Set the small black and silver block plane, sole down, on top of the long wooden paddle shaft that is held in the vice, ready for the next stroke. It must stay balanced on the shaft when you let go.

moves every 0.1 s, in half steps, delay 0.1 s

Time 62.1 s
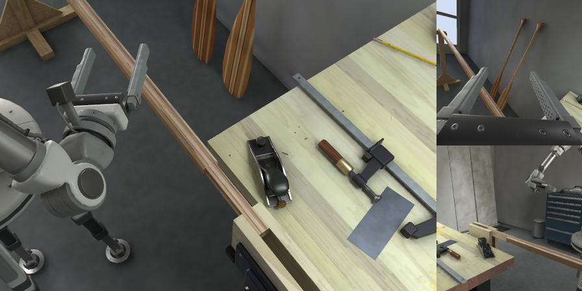C559 R462637379510507599598481492080e401569333

hold
R508504500500506502500
R522508501500516506500
R536512501502526512500
R546516501502532514500
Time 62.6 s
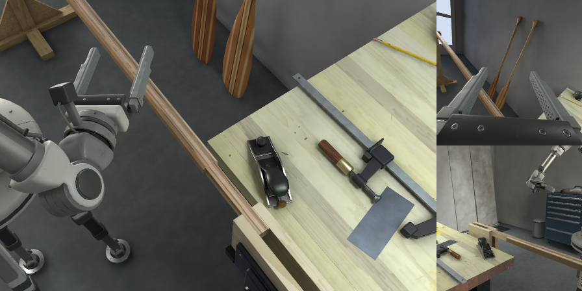C559 R464638379516507598598484485080e401569333

R550518500503538516500
R552518500503540516500
R552518498503540516500
R554520496503540516500
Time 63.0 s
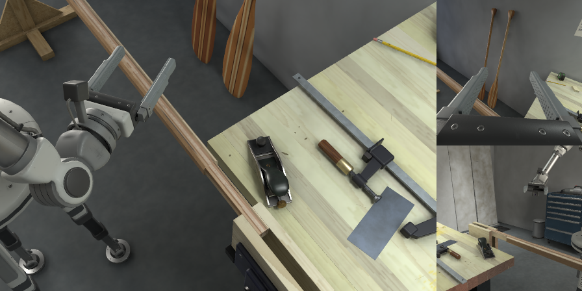C559 R474641379539508592592494461080e400568335

R552520496501540518500
R550520496501540518500
R550518494503540516500
R550520492503540516500
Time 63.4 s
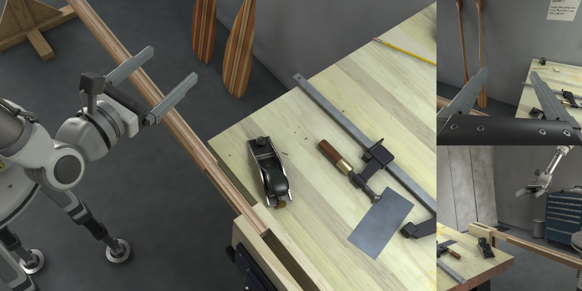C559 R484645379561513578579505438080e400566339

R548520492503540516500
R546520493503540516500
R544520493503540516500
R544520491501540518500
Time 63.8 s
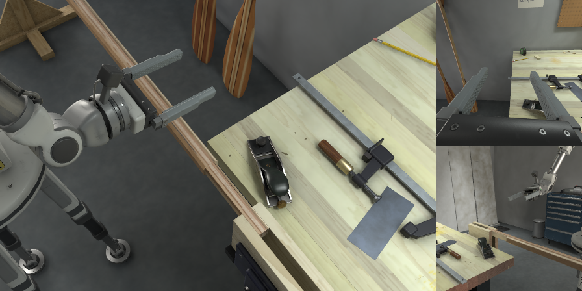C559 R494649377578518560558514420080e400565343

R542520491501540518500
R542522489503540516500
R540522489503542516500
R536522489503542516500
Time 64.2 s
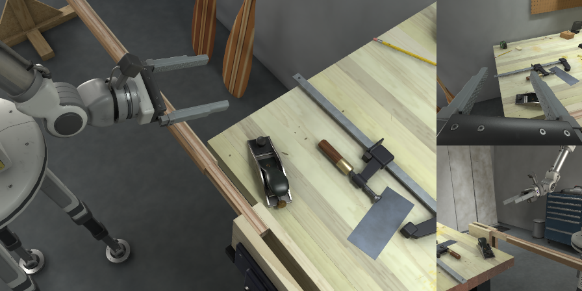C559 R502654375588527538533520408080e401563349

R528518491502534514500
R518512491502522510500
R510506494500512506500
R506506498500510504500
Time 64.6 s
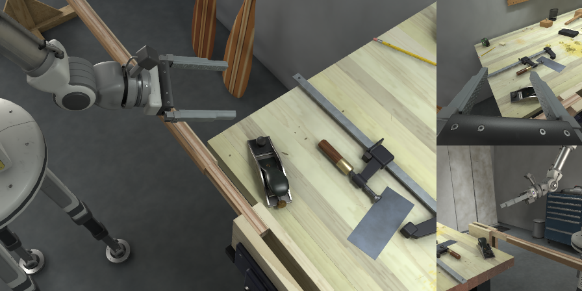C559 R507657373592535520512524404080e403562355

R508506498500510504500e507498520
R508506498500510504500e507498532
R508508498500508504500e510498548
R506512498500508504500e512498564
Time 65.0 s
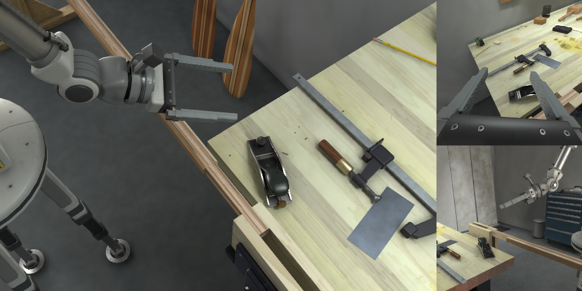C559 R508658373592537515506524403080e404562358

R508506498500508504500e508498574
R506504498500510504500e506500578
R506506498500510504500e507504582
R508506498500510504500e507508586
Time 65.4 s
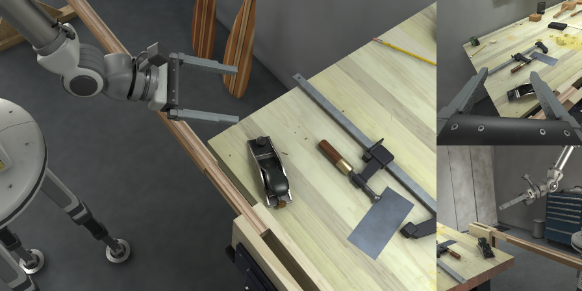C559 R509659373591540510500525403080e406562371

R508504498500510504500e505510582
R508504496500512504500e502512578
R508504498500512504500e502516572
R508504498500510504500e502518566
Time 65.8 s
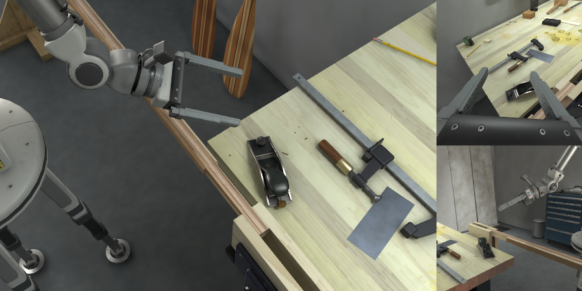C559 R511661372590542503491525404080e407565390

R508504498500510504500e502518560
R512512496500516506500e505532586
R520520493500528512500e504552620
R524524493500536514500e502564626
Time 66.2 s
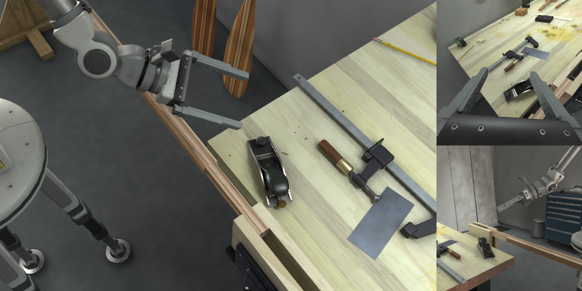C559 R513662371589546496483525405080e408568400

R524522493503540516500e501560604
R522526491503542516500e504552574
R520528493503542516500e510544552
R518532495503540516500e519538531
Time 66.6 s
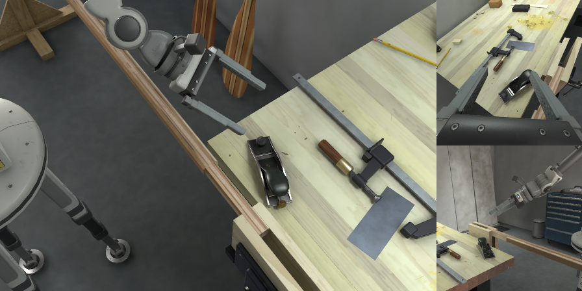C559 R518667370579555474456523413080e409579421

R516530497503540516500
R516530495501540516500
R514532498503540518500e543512479
R514534498503540518500e553508464
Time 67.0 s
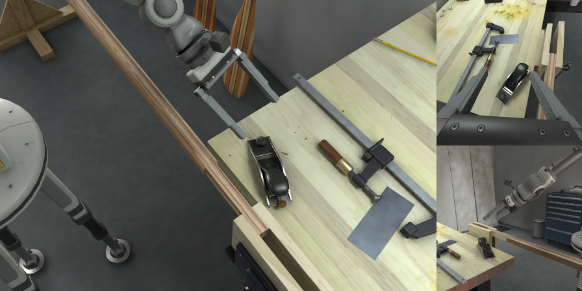C559 R521673370563563456432518429080e413585425

R514532498503540516500e557510456
R512534502503540516500e563520458
R510534504503538516500e565526458
R508534504503538516500e565534460
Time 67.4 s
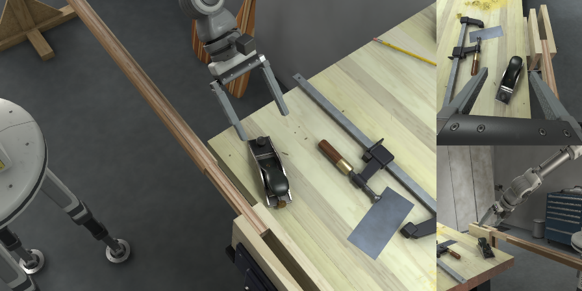C559 R524680370542570443414511450080e424588417

R506534504503536516500e563544464
R504530506502532514500e557544468
R502524504502526512500e547538470
R502516504502516508500e533526477
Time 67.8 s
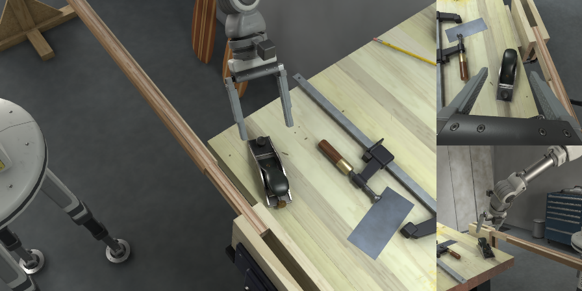C559 R525686371520574436404502472080e436595410

Re516512487
R500502500500502500500
hold
hold
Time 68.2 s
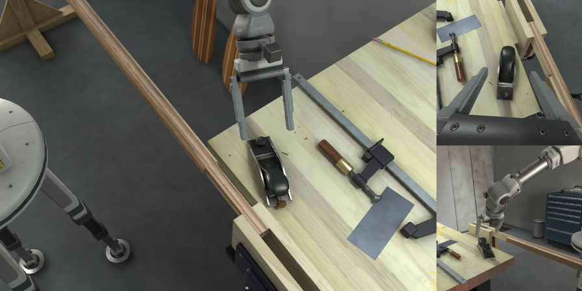C559 R525687371515575436403500477080e440599407

R504526492e514510488
R509552482e527522473
R511578470e539534463
R511580468e539538463
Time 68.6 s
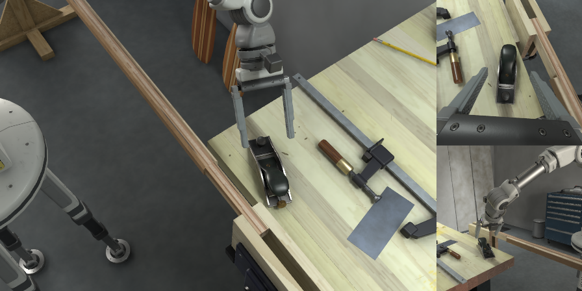C559 R526694369515575436403500477080e443601405

R509576468e533538471
R507562472
R505546480
R504532486
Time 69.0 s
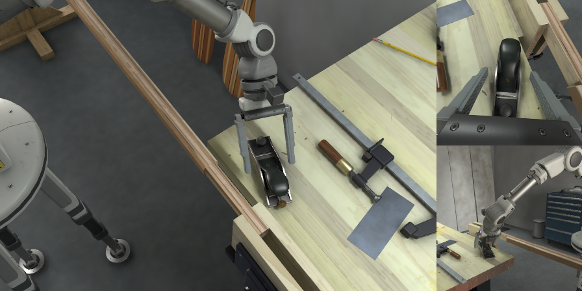C559 R528707363515575436403500477080e449608399

R504518492
hold
R500500498
hold
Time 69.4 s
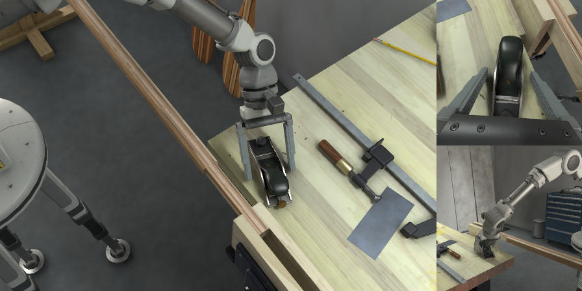C559 R528711361515575436403500477080e451611399

hold
R500500500500500500460
R500500500500500500460
R500500500500500500460
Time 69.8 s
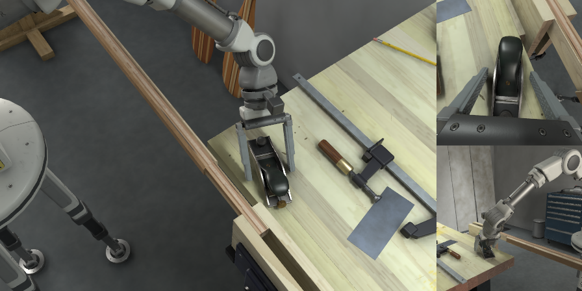C559 R528711361515575436403500477072e451611399

R500500500500500500460
R498500500500500502460
R500500500500500500490
R500490500500500500490
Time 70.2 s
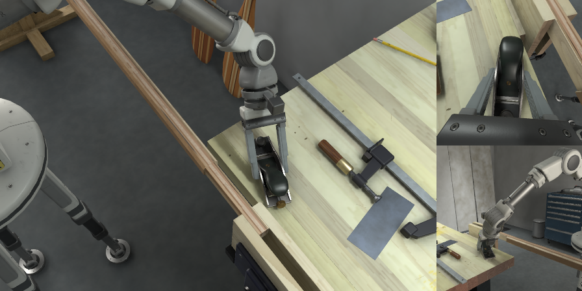C559 R528711361515575436403500477050e451611399

R500472500500500500490
R498444500
R494416502
R488396506
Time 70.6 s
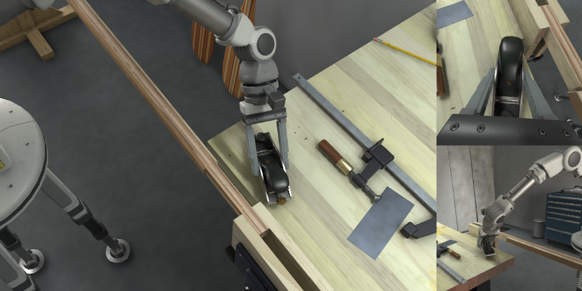C559 R528705361515575436403500477050e449608398

R478386509498498500500
R462388513498492500500
R447396518498486500500
R431410526500478500500
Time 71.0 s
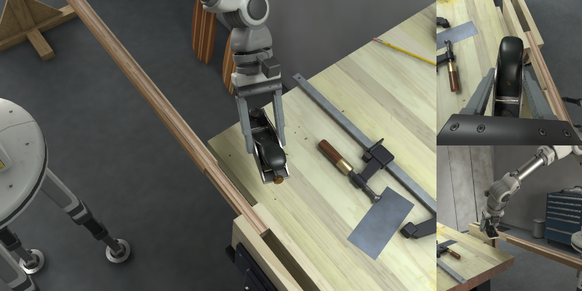C559 R522684363517575436404500474050e441593397

R417430529498472500500
R405458533498468500500
R397486535498468500500
R401514535500472500500
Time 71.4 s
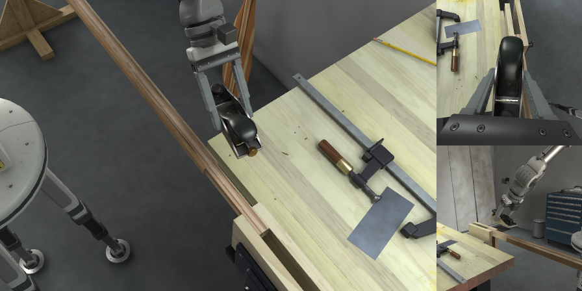C559 R506673369530575441410500455050e423575396

R409538531500478502500
R427552526500484502500
R449556518
R468554509
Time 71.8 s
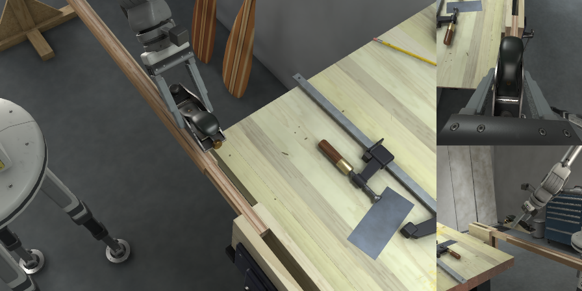C559 R490681375538575446418500443050e411568397

R484546505
R494530502
R496512502
hold
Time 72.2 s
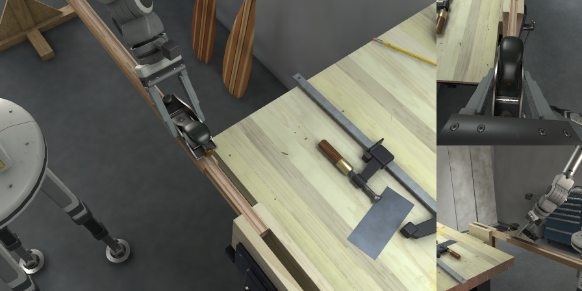C559 R487689375537575446418500443050e414571401

hold
hold
R500506500498498498500
R500514500
R500520500
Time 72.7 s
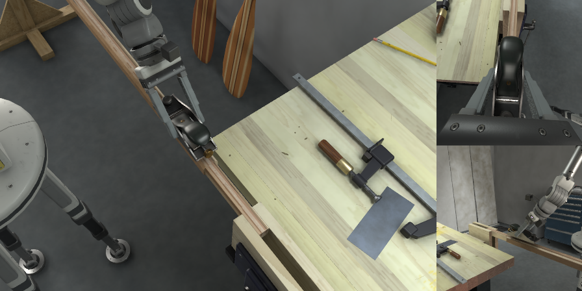C559 R487690375538575446418500442050e414572402

R500514500
R500512502e504510514
R498506502e502508512
R498504502e500504508
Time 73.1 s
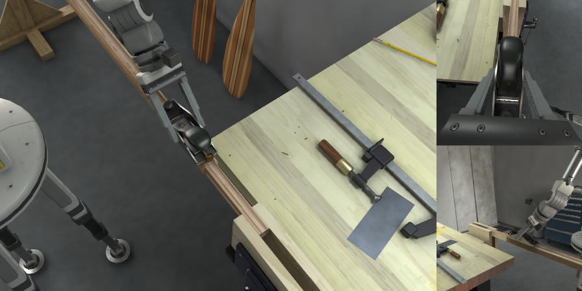C559 R487694375538575446418500442050e416574405

Re502504504
hold
hold
R500506500500500502530
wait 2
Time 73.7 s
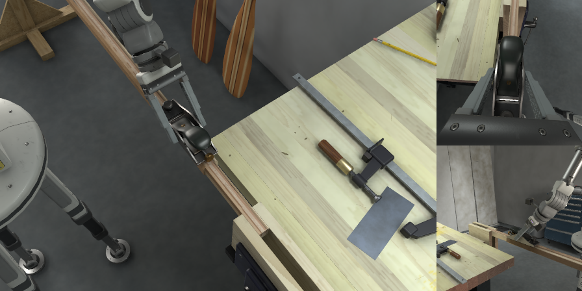C559 R487694376538575446418500442063e416574405

hold
R498500500
hold
R496490504
R490472512
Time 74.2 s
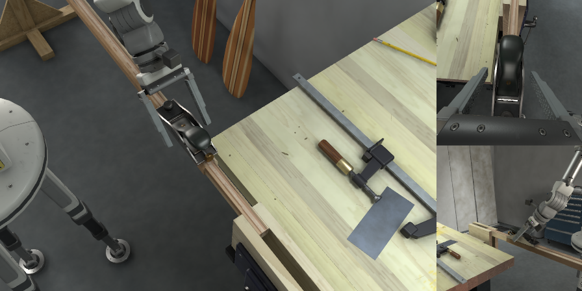C559 R487694375538575446418500442080e417575405

R483450525
R477430535
R473418537
R473412539
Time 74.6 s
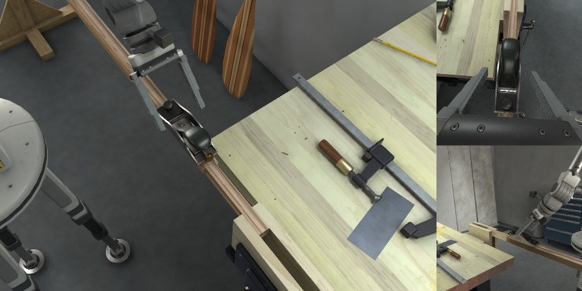C559 R483684380538575446418500442080e411570402

R475420535
R479432531
R485454518
R492478510
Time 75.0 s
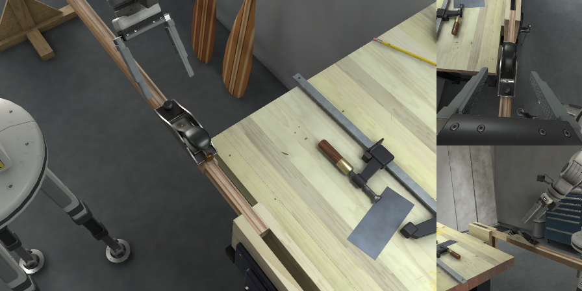C559 R478668387538575446418500442080e398562394

hold
hold
hold
hold
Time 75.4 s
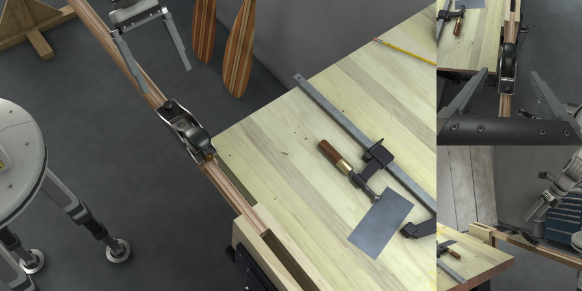C559 R478668388538575446418499442080e398562394

hold
hold
hold
hold
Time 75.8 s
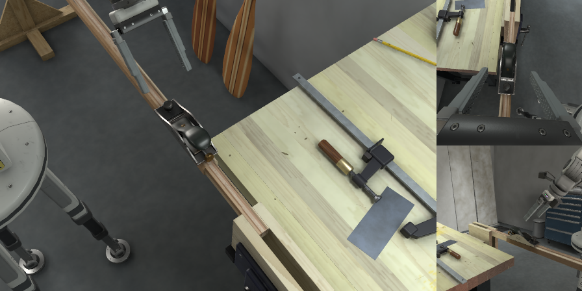C559 R478668388538575446418499442080e398562394

hold
hold
hold
hold
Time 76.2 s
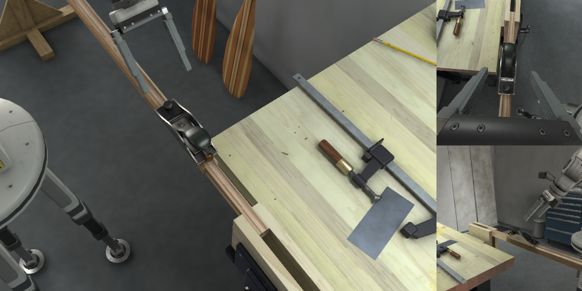C559 R478668388538575446418499442080e398562394

done
